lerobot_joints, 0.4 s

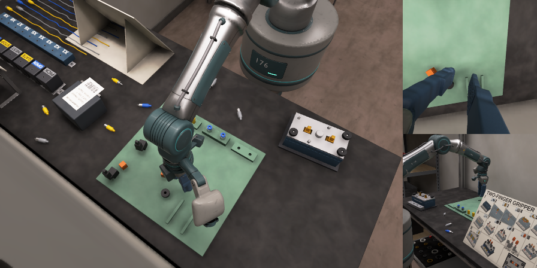R joints 1 58 58 9 61 19, 763 26 87, 4 13 -99, 39 91 14, 32. Torso joints 220. Base. Camera 948 195 810, -41 -27 -87, -53 85 -1
{"j1.pos": 0.6, "j2.pos": 58.1, "j3.pos": 58.3, "j4.pos": 8.8, "j5.pos": 61.4, "j6.pos": 18.6, "grip.pos": 36, "t1.pos": 219.9, "forward.pos": 0.0, "left.pos": 0.0, "turn_left.pos": 0.0}

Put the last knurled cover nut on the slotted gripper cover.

{"j1.pos": 3.7, "j2.pos": 69.4, "j3.pos": 40.8, "j4.pos": 8.8, "j5.pos": 68.3, "j6.pos": 9.7, "grip.pos": 36, "t1.pos": 219.9, "forward.pos": 0.0, "left.pos": 0.0, "turn_left.pos": 0.0}
